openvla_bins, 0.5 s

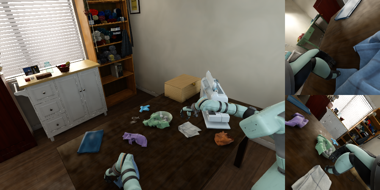R 302 160 1125, -3 81 58, -68 -45 59, 22, tips 13 22 104, 18 57 106, 3 57 105. L -167 485 895, 8 88 47, 99 -1 -16, 20, tips 13 -23 104, 17 -56 105, 3 -55 105. Base. Camera 845, -8 -88 -47

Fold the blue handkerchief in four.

128 128 128 128 128 128 71 128 128 128 128 128 128 128 128 128 129 130 129 128 128 128 61 128 127 129 128 128 128 128 128 128 128 128 128
